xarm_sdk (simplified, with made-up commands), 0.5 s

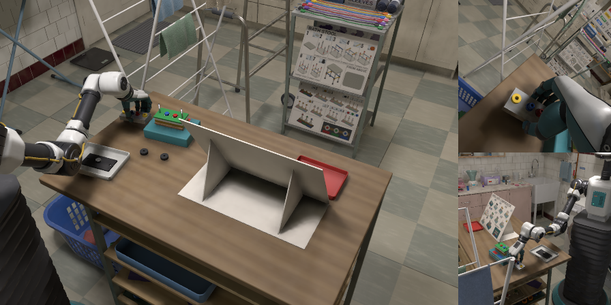R 649 -273 43, 0 0 -100, 98 -22 0, 42, tips 15 18 124, 21 74 125, 4 75 125, -13 74 122, -28 71 109. Base. Camera -614 -804 993, 75 11 -65, 14 -99 -1
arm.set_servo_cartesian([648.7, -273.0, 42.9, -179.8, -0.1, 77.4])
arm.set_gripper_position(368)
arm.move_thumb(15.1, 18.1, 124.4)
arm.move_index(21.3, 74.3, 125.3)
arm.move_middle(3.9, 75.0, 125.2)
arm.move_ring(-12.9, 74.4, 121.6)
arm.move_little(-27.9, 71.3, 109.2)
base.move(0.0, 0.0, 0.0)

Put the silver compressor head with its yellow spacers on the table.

arm.set_servo_cartesian([647.8, -273.8, 19.5, -180.4, -3.8, 78.2])
arm.set_gripper_position(230)
arm.move_thumb(15.4, 33.6, 121.4)
arm.move_index(20.6, 65.4, 123.4)
arm.move_middle(4.9, 70.0, 124.2)
arm.move_ring(-12.8, 70.4, 120.7)
arm.move_little(-27.8, 71.2, 109.2)
base.move(-0.1, 0.0, 0.0)
